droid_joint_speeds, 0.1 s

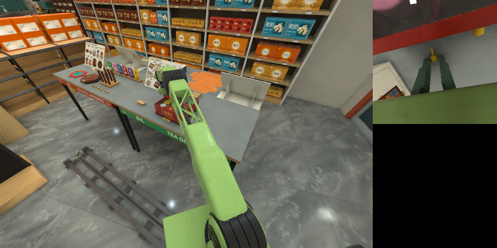R joints -3 70 44 -5 72 145, 1136 39 4, -10 -9 -99, -64 77 -1, 20. Torso joints 619. Base. Head -16 43. Camera 20 172 746, 70 -20 -69, -28 -96 0

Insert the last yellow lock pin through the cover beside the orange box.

[0.00, 0.01, 0.01, 0.00, -0.02, 0.00, 0.81, 0.000, 0.000, 0.000, 0.00, 0.00, 0.00]
